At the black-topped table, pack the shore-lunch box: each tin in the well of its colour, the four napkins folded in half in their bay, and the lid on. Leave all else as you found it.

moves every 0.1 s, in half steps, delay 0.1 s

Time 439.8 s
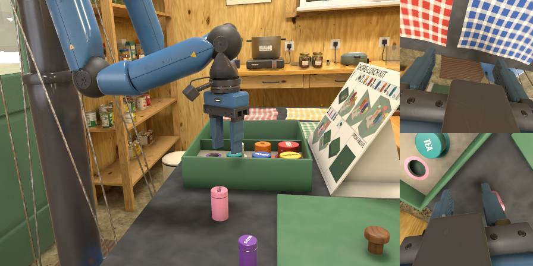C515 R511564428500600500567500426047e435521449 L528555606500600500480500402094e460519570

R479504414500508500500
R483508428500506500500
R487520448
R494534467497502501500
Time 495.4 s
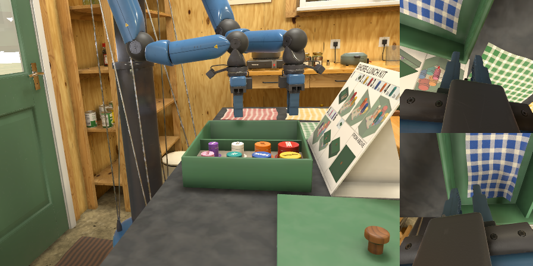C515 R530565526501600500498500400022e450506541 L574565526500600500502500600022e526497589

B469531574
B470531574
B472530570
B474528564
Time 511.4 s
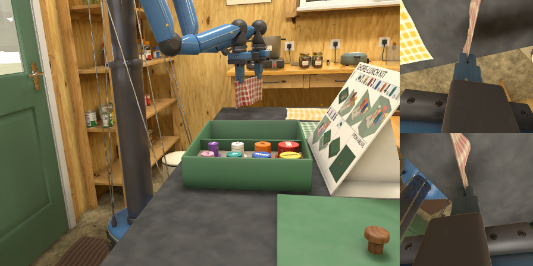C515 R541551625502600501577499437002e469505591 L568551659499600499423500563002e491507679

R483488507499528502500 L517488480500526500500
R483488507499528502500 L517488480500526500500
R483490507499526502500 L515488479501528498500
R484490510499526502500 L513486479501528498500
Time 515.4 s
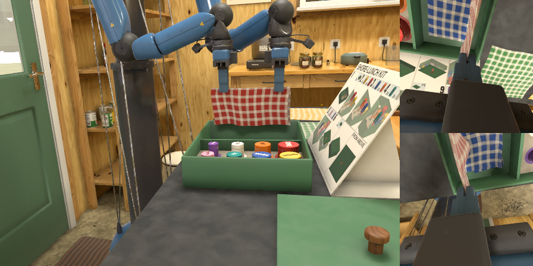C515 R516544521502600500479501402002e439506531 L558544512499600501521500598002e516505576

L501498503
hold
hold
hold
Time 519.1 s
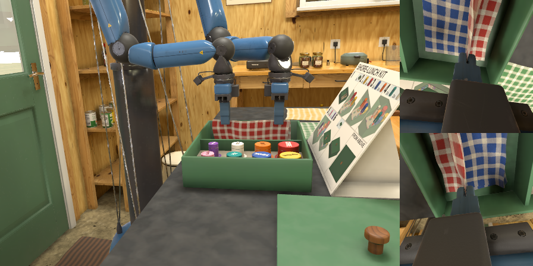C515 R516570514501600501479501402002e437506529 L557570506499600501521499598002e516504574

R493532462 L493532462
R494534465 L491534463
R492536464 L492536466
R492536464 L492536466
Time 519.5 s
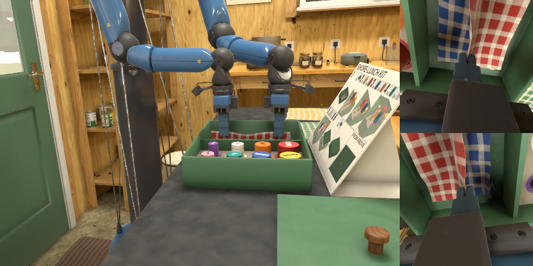C515 R515578505501600501479501402002e438506527 L555578497499600501521499598002e518501566

R493532468 L493532468
R496526474 L494526473
R495518482 L496518480
R497510489 L497510489
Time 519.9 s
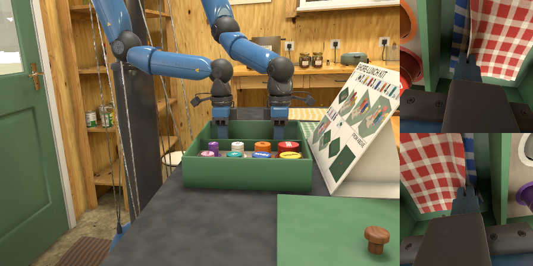C515 R513585499501600500479501402002e440505525 L554585491499600501521500598002e521496557

R499504496
L498500499
hold
hold
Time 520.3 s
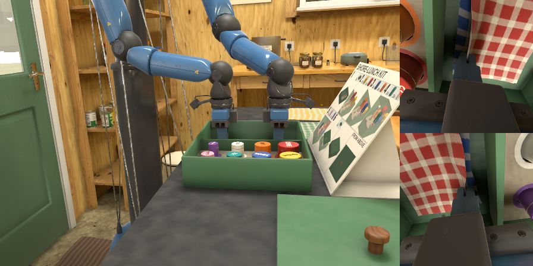C515 R513586498501600500479501402002e440505524 L554586490499600501521500598002e522494555

hold
hold
L502500501
hold
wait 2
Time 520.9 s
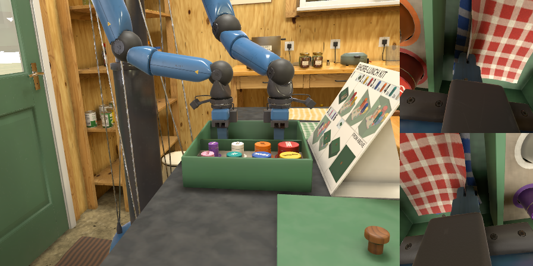C515 R513586498501600500479500402002e440505524 L554586490499600500521500598002e522494555

hold
R500500500500500500520 L501500498500500500520
hold
hold
hold
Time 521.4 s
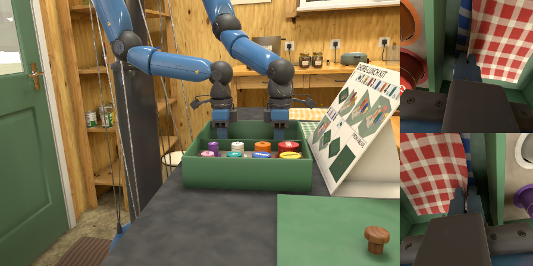C515 R513586498501600500479500402016e440505524 L554586489499600501521500598002e522494554

hold
hold
hold
hold
R498490499 L499490502
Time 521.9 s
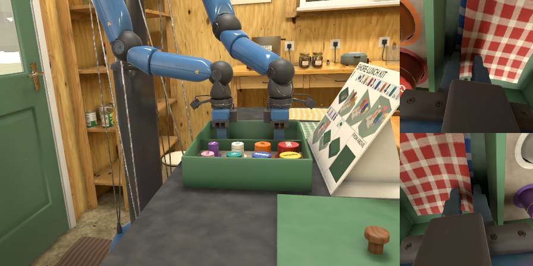C515 R513586498501600500479500402022e440505524 L554586489499600500521500598022e522494554

R498480499 L499480502
R499466502 L500464500
R499452502 L500450500
R498444499 L500444500
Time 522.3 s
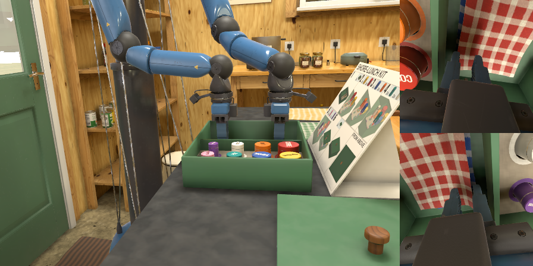C515 R513580498501600500479500402022e439505525 L554580489499600500521500598022e521496557

R498442499 L500444500
R500446500 L500446500
R500456500 L500456500
R500470500 L500468500
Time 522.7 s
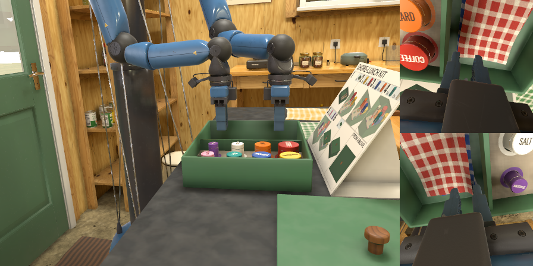C515 R513568498502600500479500402022e437506525 L554568490499600500521500598022e519498560

R500482500 L500480500
R500490500
hold
hold
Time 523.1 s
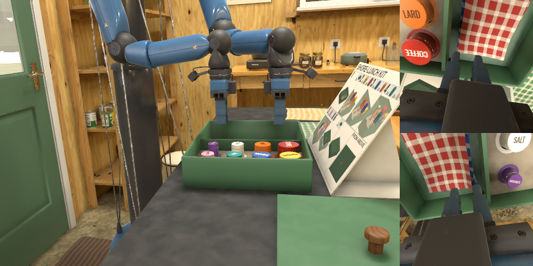C515 R513564498501600500479500402022e437506525 L554564490499600501521500598022e519498561

hold
B500501502
R499500502 B500503509
B499506520
B498509531
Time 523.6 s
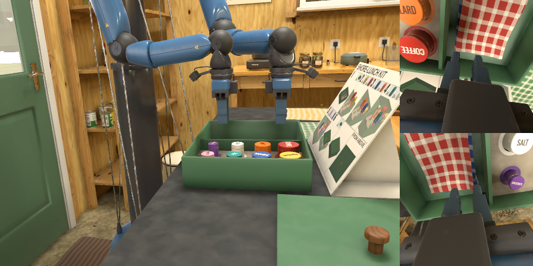C515 R515564499501600500481501402022e438506526 L556564492499600501519500598022e520498562

B497512540
B496515548
B496518556
B496519563
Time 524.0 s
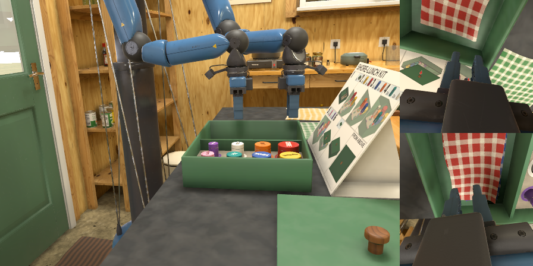C515 R529564514501600501494501400022e448506529 L571565512499600500506500600022e525498575

B495520569
B494522573
B494523576
B494523577
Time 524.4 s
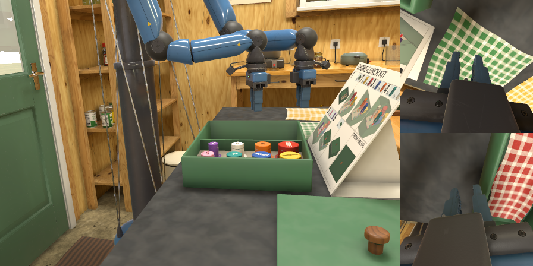C515 R548564542501600501516501401022e465506538 L589565549499600500484500599022e530498599

B494523577
B494523576
B494522574
L498498499 B495521569
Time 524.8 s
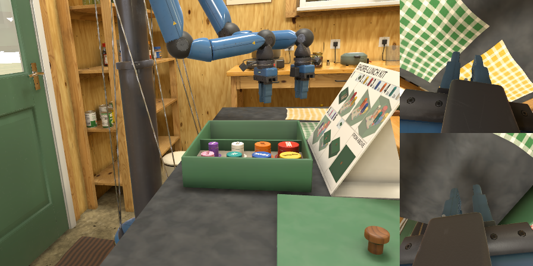C515 R560564576501600501539500408022e481506553 L599565593499600500461500592022e530498628

B495519564
B496517557
B497515550
B498512541
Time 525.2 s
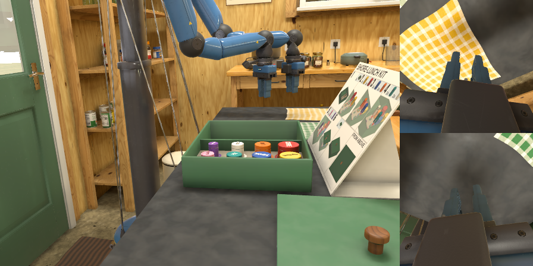C515 R564564602501600501554500416022e491506568 L599565625499600499446500584022e525498651

B498509532
B498506522
B499504511
hold
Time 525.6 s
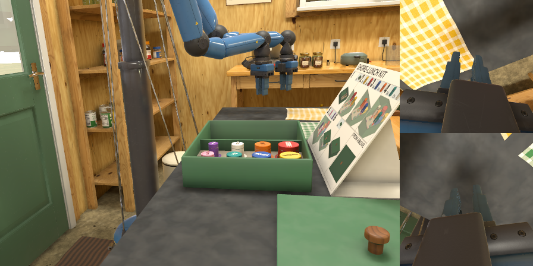C515 R564564618501600501563500422022e495506576 L597565645499600499437500578022e520498662

hold
hold
hold
hold
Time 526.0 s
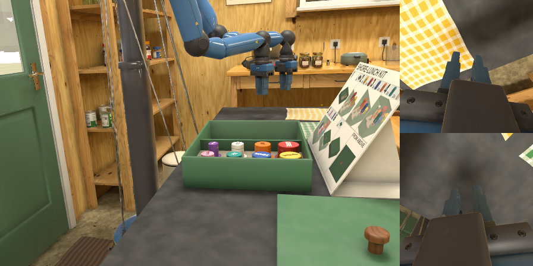C515 R564564618501600501563501422022e495506577 L597564645499600499437500578022e520498663

hold
hold
hold
hold
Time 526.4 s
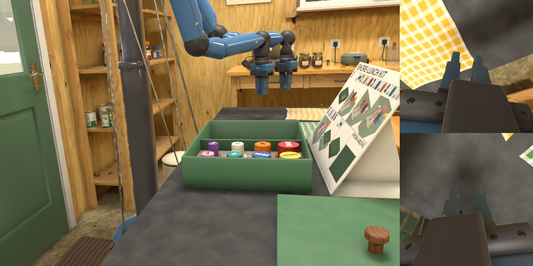C515 R564564618501600501563500422022e495506577 L597564645499600499437500578022e520498663

R516490497500494500524 L510488501500494500524
R535476494500488500500 L522476503500488500500
R555464490500484500500 L535464503500484500500
R569456486500480500500 L542458505500480500500
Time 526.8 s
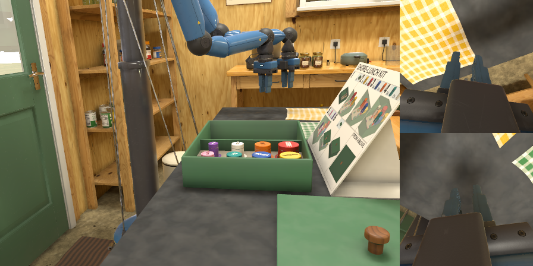C515 R569561617501600501568501426022e498505578 L600561645499600499433500574022e522497663

R576450486500476500500 L549452505500476500500
R576450486498476499500 L547450504500476500500
R574450484498476499500 L547450504500476500500
R574450485500476500500 L547450504502476501500
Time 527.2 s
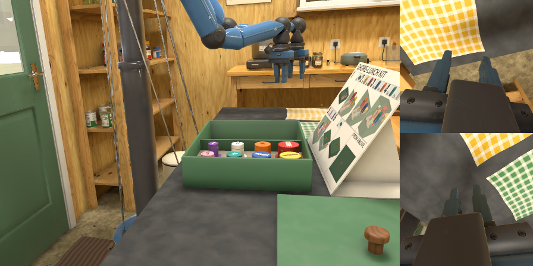C515 R586550614500600501580500439022e511500581 L611550646499600499421500561046e531491662

R574450485500478500500 L547450504502476501500
R576450486500478500500 L547450504500476500500
R576452486500476500500 L547450504501478498500
R576450486499476497500 L547450504501478498500
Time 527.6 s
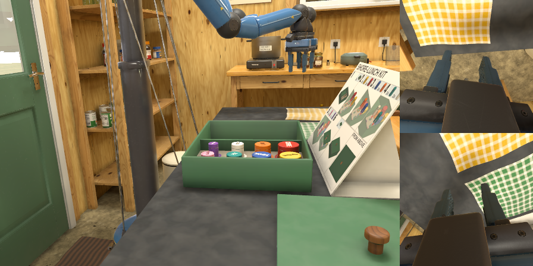C515 R603539611500600501589501455046e526490583 L621539647499600499411499545046e542482661

R571452487499478497500 L544452506500478500500
R565456487500480500500 L541456504500478500500
R549466490500484500500 L530466503500484500500
R532478493501490498500 L518478502500490500500
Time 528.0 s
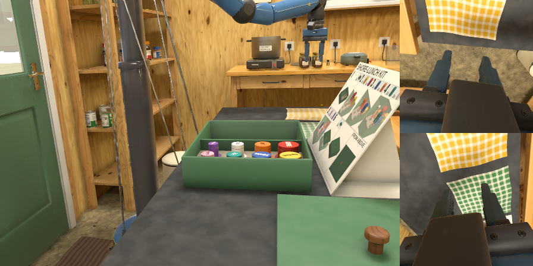C515 R618529608500600501595500470046e541477585 L631529648499600500405500530046e551470661

R511490497 L508490500
R502494501
L498498499
hold
